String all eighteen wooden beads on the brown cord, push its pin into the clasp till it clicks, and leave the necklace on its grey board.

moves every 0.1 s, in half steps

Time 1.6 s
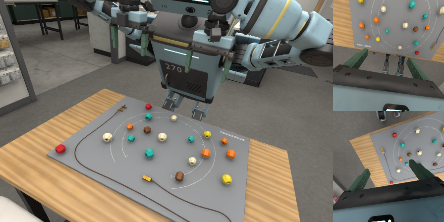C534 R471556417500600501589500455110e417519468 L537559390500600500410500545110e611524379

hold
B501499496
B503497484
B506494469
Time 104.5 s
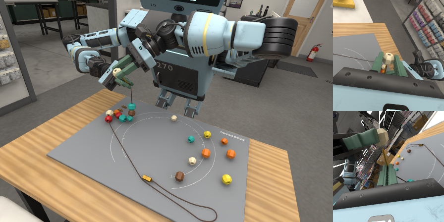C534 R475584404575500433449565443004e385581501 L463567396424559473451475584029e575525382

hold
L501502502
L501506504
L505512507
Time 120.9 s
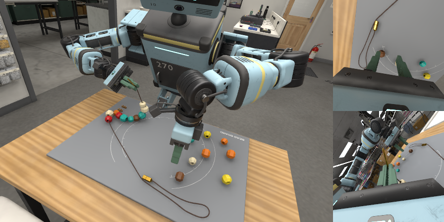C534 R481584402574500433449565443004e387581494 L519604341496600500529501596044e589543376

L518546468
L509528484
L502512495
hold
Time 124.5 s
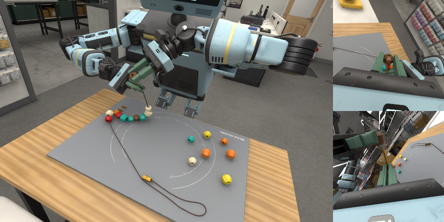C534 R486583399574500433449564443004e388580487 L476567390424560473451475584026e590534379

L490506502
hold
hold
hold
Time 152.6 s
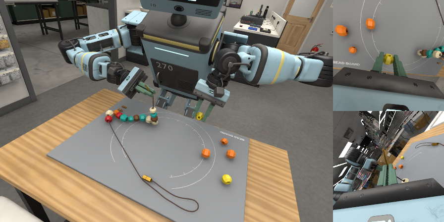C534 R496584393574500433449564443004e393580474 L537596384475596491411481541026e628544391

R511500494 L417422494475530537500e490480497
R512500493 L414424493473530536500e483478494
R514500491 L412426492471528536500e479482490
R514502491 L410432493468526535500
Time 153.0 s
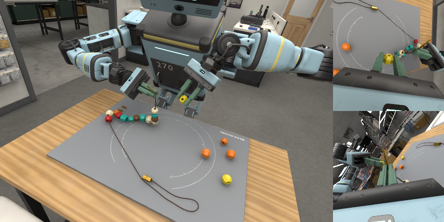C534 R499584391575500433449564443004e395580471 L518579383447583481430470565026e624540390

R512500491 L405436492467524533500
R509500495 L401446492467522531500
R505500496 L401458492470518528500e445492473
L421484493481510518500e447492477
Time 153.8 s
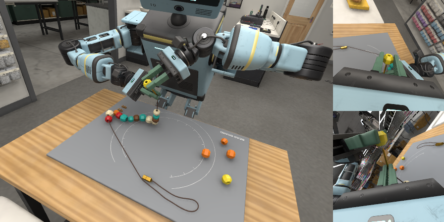C534 R501584389574500433449564443004e396580469 L489568381424559474451475584026e607538382

hold
L500500500
hold
hold
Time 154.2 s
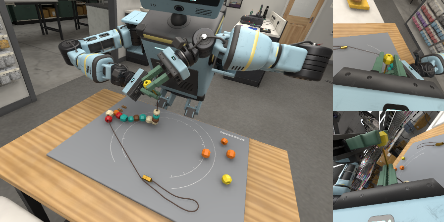C534 R501584389574500433449564443004e396580469 L490568381424559474451475584026e607538382

L501502504
L504506505
L507510506
L508514510
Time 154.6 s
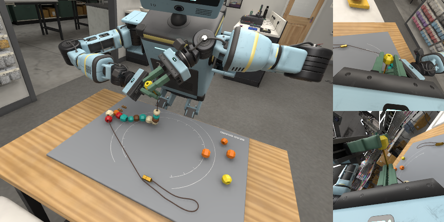C534 R501584389574500433449564443004e396580469 L491569382424559474451475584026e608538382

L509518514
L511520513
L510516509
L507510506500500500513
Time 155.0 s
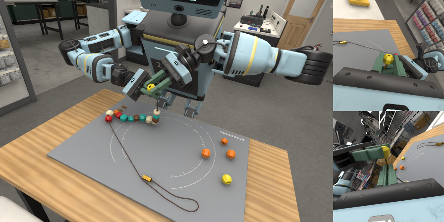C534 R501584389574500433449564443004e396580469 L492573385424559473451475584026e609541382

hold
L500502500
hold
L500500500500500500461
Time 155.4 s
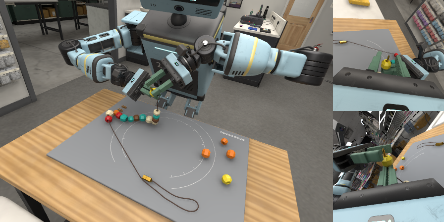C534 R501584389574500433449564443004e396580469 L493573385424559473451475584039e609541382

hold
L500500500
hold
hold
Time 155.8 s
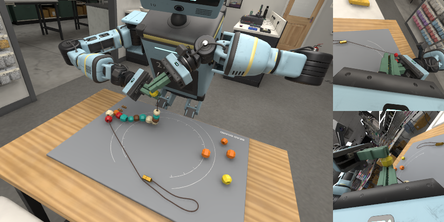C534 R501584389574500433449564443004e396580469 L493573385424559473451475584004e610541382

hold
R500500500500500500540
R500500500500500500540
R500500500499500498540
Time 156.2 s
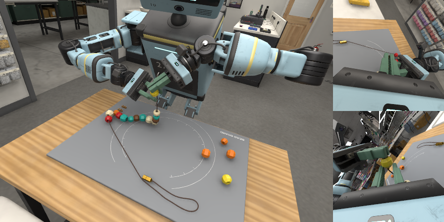C534 R501584390575500434449564443031e396579469 L493573385424559473451475584003e610541382

R500500500499500498540
R500500500500500500530
hold
hold
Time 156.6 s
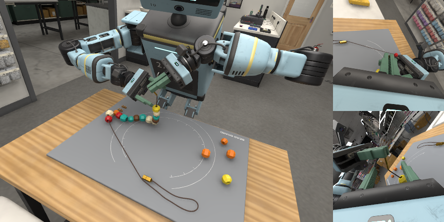C534 R501584390575500434449564443068e396580469 L493573385424559473451475584003e609541382

hold
hold
hold
hold
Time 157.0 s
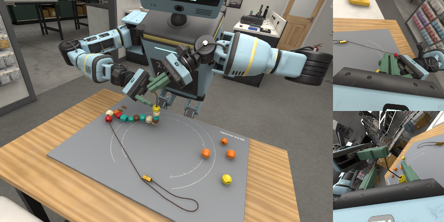C534 R501584390575500434449564443068e396580469 L493573385424559473451475584003e609541382

hold
R500500500500500500460
R500500500500500500460
R500500500500500500460
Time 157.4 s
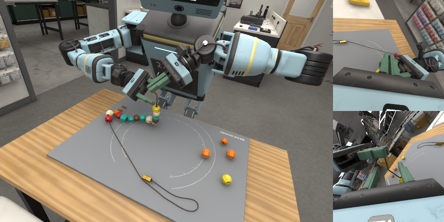C534 R501584390575500434449564443045e396580469 L493573385424559473451475584003e609541382

R500500500500500500460
R500500500500500500462
hold
hold
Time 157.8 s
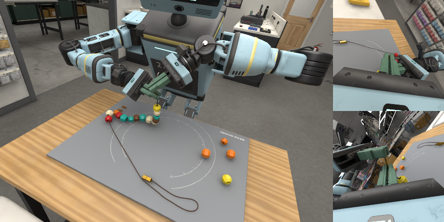C534 R501584390575500434449564443004e396580469 L493573385424559473451475584003e609541382

hold
L500500500500500500514
hold
hold
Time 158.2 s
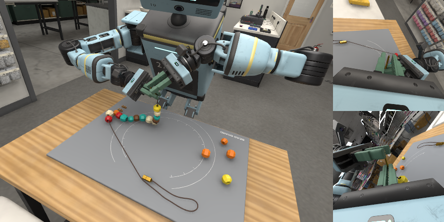C534 R501584390575500434449564443004e396580469 L493573385424559473451475584017e609541382

hold
L503498501500500500530
L517486506
L538478510499502498500
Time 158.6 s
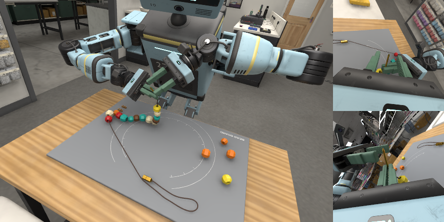C534 R501584389575500434449564443004e396580469 L495571386424559473451475584048e611541382

L562488501495508487500
L577510484492516473500
L580530473490524461500e547494530
L577544465487530454500e528498519
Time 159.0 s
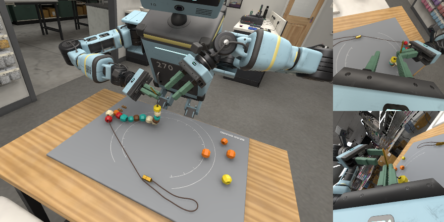C534 R501584390575500434449564443004e396580469 L512575382435573478460491591047e623540389

L574552462488534449500e514504508
L571558461492536450500e504506501
L569558462495538451500
L567558463497538452500
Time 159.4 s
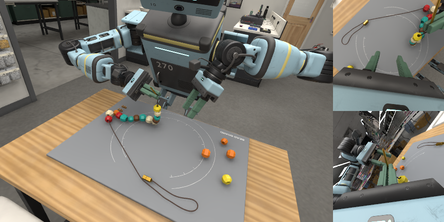C534 R501584390575500434449564443004e396580469 L527587373461591487486508599047e625541390

L565560463500540453500
L563562464502542454500
L562568465506542457500
L556570467509540461500e472504482
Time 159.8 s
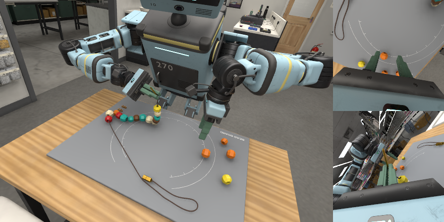C534 R501584390575500434449564443004e396580469 L541601365491600498520504598047e621544387

L540564477507528472500e477510485
L522548485502512487500e491512493
L512530491
L503512497
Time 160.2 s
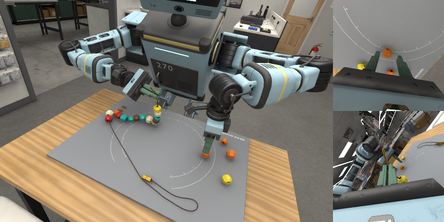C534 R501584390575500434449564443004e396580469 L545610362500600500529500596047e618546385

L500502500
hold
hold
L499520498
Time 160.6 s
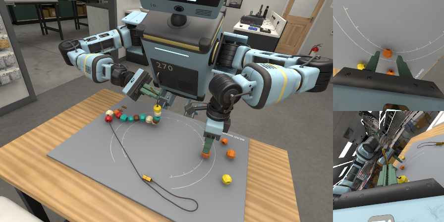C534 R501584390575500434449564443004e396580469 L545611362500600500529500596047e618546385

L501540496500502500500
L501540496
L500530500
L500518500
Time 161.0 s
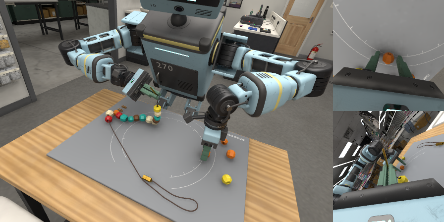C534 R501584389575500434449564443004e396580469 L545619361500600500530500595047e617549384

L500510500500500500460
L500504500500500500460
L500502500500500500460
hold
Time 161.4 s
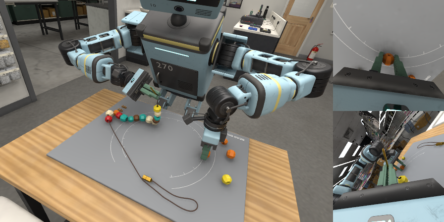C534 R501584390575500434449564443004e396580469 L545620361500600500530500595029e617550384

L498496501
L494474502501498502500
L488448507498494505500
L473424512495482517500e513470512
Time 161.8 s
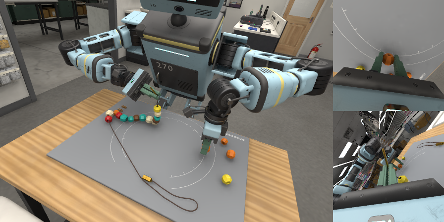C534 R501584389575500434449564443004e396580469 L543612362497600499526502597029e618548384

L459412515493470528500
R502498499 L449410517492464537500
R505496496 L443414519494460541500
R507492495 L439416520497460544500
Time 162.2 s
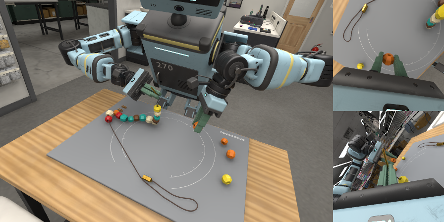C534 R502583389575500434449564443004e396580468 L532592367470595489496510599029e623543388

R509490495 L436418523501460544500e513484512
R511488494 L432420525504462545500e507484508
R511486494 L430420524506464547500e501486504
R511486494 L426422525509466548500e494484500
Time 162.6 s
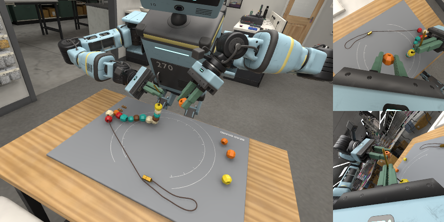C534 R504580388575500434449564443004e398577466 L517574372444581481466499594029e624540389

R509490495 L424426526512468549500e486484497
R507492495 L418434526512470549500
R505494496 L415444523511474543500
L427474516510486526500
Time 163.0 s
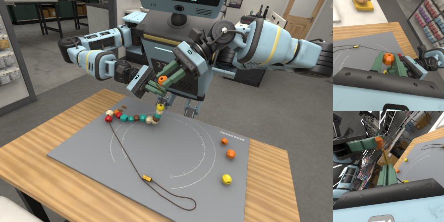C534 R505579387575500433449564443004e398575463 L499561378426561474452477585029e618536387

L446500509505494513500
L471508502
L490506502
L500502500
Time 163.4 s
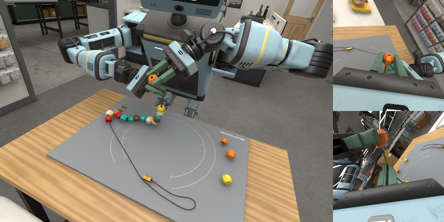C534 R505579387575500434449564443004e399575463 L494562379424559473451475583029e612536384

hold
hold
hold
hold
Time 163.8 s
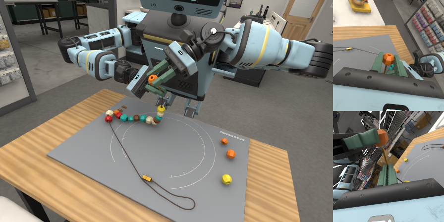C534 R505579387575500434449564443004e398575463 L494562378424559473451475584029e612536384

L502504499
L503508501e503496503
L505512507
L508514510
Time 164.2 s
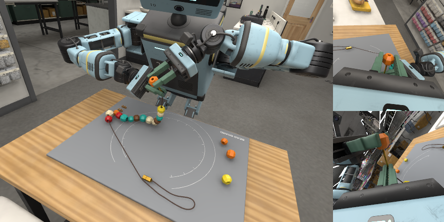C534 R505579387575500434449564443004e398575463 L494564379424559473451475584029e612536384

L510518511
L511518513
L508514510
L505510507500500500513
